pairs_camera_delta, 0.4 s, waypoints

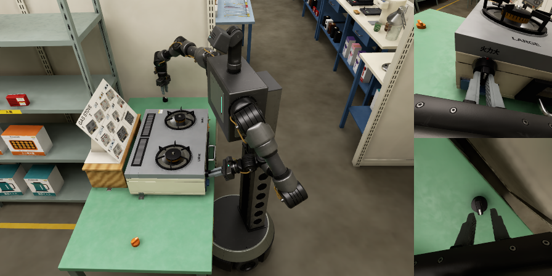R -315 -348 2247, 3 75 66, 54 -56 62, 28. L 22 185 1552, -91 29 30, 4 -66 75, 12. Base. Camera 2120, -4 -76 -65

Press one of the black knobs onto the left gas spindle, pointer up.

R: position x=-4 y=+2 z=+3 rotation rx=+0.0 ry=+0.2 rz=-0.2 | L: position x=-4 y=+0 z=+0 rotation rx=+0.1 ry=-0.1 rz=+0.1 grip=-12 | base forward=+1 left=+0 turn_left=-0.1
